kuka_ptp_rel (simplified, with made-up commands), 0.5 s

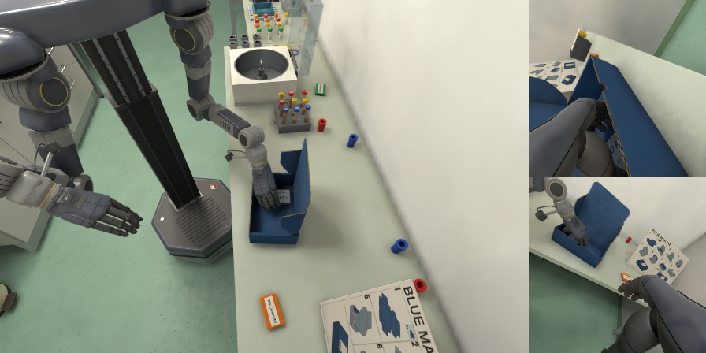R joints 56 26 -27 125 61 -115 -31, 368 -235 254, 6 6 -100, 70 71 9, 96, tips 15 -12 123, 21 106 124, 4 106 125, -12 107 122, -28 104 102. L joints 34 -5 -30 100 12 -57 -57, 461 191 21, 24 29 -93, -75 66 1, 79, tips 15 2 124, 21 -92 125, 4 -91 125, -12 -89 122, -28 -92 108. Torso joints 646. Base. Camera 819 -116 838, -44 36 -82, 63 78 0

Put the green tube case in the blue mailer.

R: PTP_REL {A1 0.00, A2 -0.05, A3 -0.03, A4 0.02, A5 -0.05, A6 0.02, A7 -0.03}
R: GRIP(95.9)
L: PTP_REL {A1 -0.27, A2 2.83, A3 -0.10, A4 3.01, A5 1.47, A6 -6.97, A7 2.98}
L: GRIP(74.7)
L: SET_thumb({thumb_x 0.0, thumb_y -1.4, thumb_z -0.3})
L: SET_index({index_x 0.1, index_y 2.2, index_z 0.5})
L: SET_ring({ring_x -0.1, ring_y -1.7, ring_z 0.4})
